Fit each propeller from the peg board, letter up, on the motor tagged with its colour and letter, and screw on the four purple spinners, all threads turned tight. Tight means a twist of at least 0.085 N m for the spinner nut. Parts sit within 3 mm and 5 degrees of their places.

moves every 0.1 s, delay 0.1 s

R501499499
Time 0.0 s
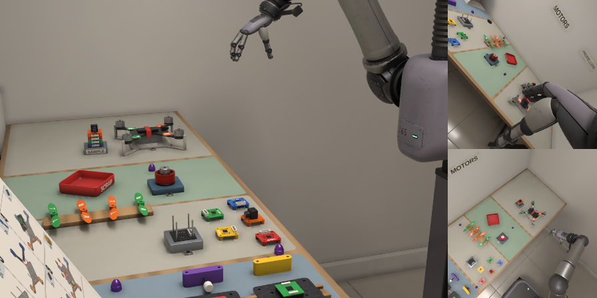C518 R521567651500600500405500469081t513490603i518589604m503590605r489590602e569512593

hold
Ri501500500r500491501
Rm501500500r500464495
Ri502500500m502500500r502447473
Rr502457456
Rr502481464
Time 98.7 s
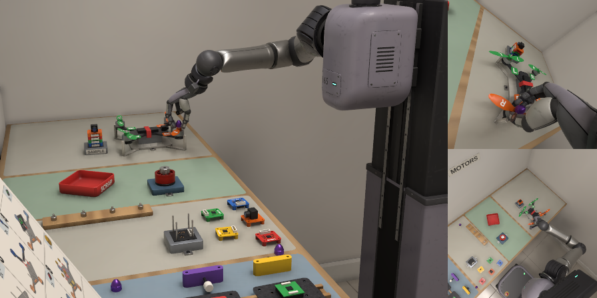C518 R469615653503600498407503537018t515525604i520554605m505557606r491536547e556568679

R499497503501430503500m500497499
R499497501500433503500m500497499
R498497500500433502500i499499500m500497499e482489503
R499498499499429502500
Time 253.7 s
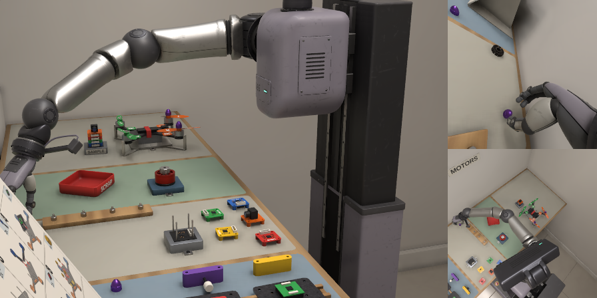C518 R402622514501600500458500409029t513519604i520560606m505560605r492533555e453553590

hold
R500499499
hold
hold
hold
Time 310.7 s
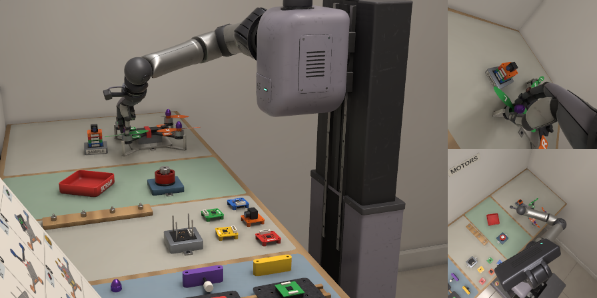C518 R433616642501600497448503585017t515525605i520554605m505556605r492536547e504558666

R502497503502423502500
R501497503502423503500m500498499
R500497503502427503500
R499497502501430503500i500499500e511487503
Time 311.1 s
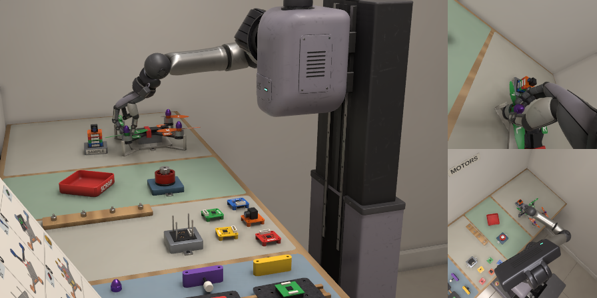C518 R434616643502600499402503520017t515525605i520554604m505555605r492536547e525567667

R499497501500433503500
R498498500500434502500m500498500
R499498499500432502500
R499498498499427502500i499497500e457493500
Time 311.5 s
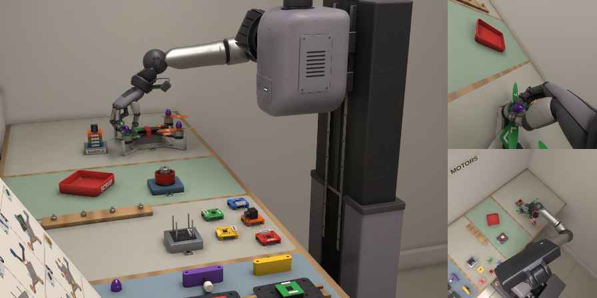C518 R434616644502600501414502450017t515525605i520555605m505554604r492536547e526563668

R499499498499422501500
R500499498498419501500
R500499499499417501500
R500498500499417500500m500501500
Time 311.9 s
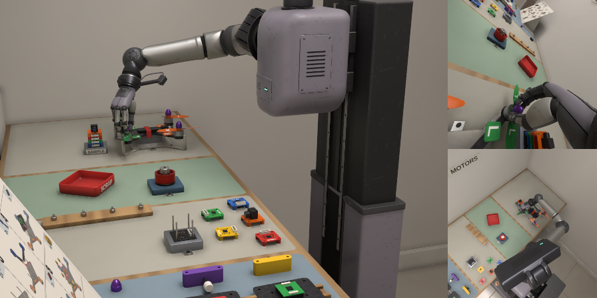C518 R434616643500600501478501402015t515525605i519552605m505553605r492536547e511558668

R500498501500427500500
R499498500500450500500i501500500
R500498499500473500500
hold
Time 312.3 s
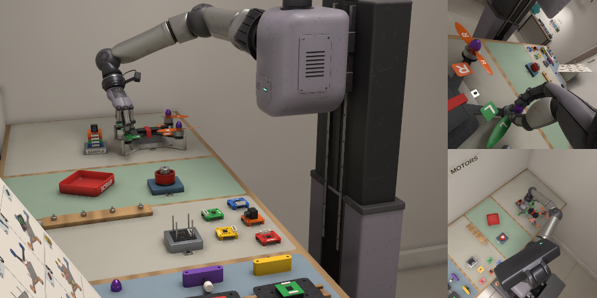C518 R433616644500600500548500412016t515525605i520553605m505554605r492536547e488544661

R502499499500496500500
R501499499i500500499
Ri500501500
Rt499499499r500499502
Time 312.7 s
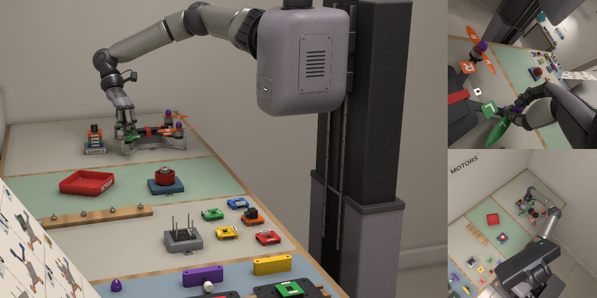C518 R434615644500600500553500415016t515525605i520552604m505554605r492536547e486543659

Rt497501500i500500501m500498501r500498508
Rt498505499i499500500m500499500r500498507
R500499499500502500500t498500500i499500500m500499500r500499505
R500498499500505500500t500501500m500499500r500500502
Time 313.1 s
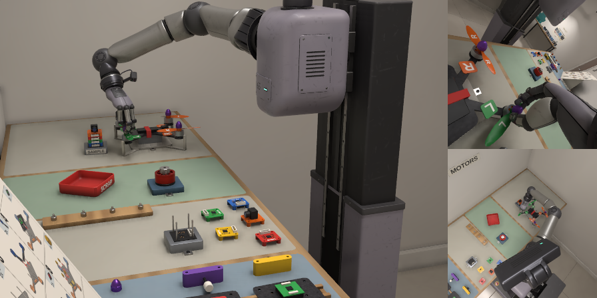C518 R433615644500600500553500415014t513526604i520553605m505553605r492534554e486542659

R500498499500516500500t500505499i500498500m500497499r500501500
R501499499501535500500t501509497i500496499m500495498r500500497
R502500499500553500500
R502500499500565500500t501508498i499495499r500500498e567551523
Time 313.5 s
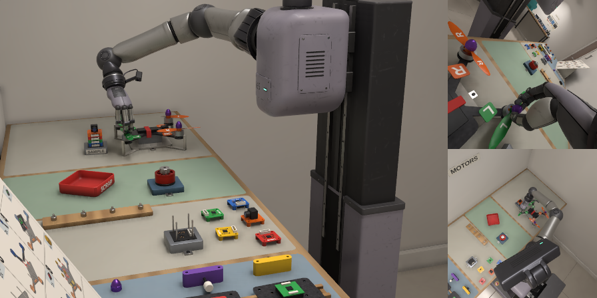C518 R433615644500600501534501406012t513528604i520552605m505552605r492534553e489544662

R501499498499571501500t501508498m500496499r500500498
R501499499499573500500t502509498m500496499r500500498
R500498500500574501500r500500498
R500499500500573501500t503510497r500500498
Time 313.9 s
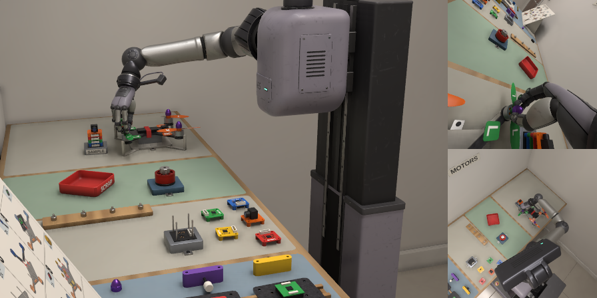C518 R434615643501600501461501408011t512527604i520551605m505551605r492534551e510559668

R500498500500572501500e545508500
R500498499499570502500m499495498r500501498e534510497
R500498499499569502500
R499498499499570502500
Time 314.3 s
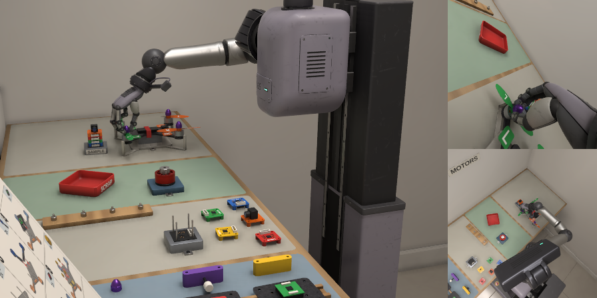C518 R434616643502600501408502462011t511529603i520552605m505553605r492534549e525564668

R499498499500571502500t505508498i499495498m500494498r500501499e492511497
R498498500500573502500
R498498500501575502500
R499498500501575502500t501507498m500492497r500501499e443487499
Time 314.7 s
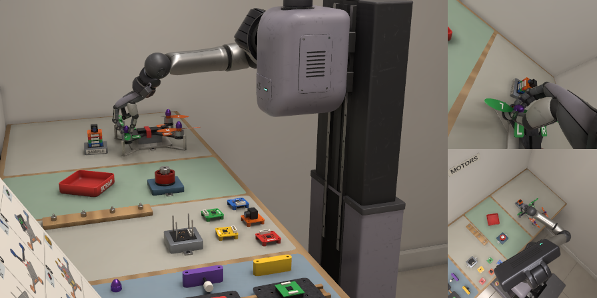C518 R434616643502600499406502535010t514529604i520551605m505554606r492535547e525567667

R499498500502574502500t501505498i499498499m500493497
R501498501502570501500
R502498503502565500500t500506498i499498500m500491496
R503497504502554500500t499504499i500499500
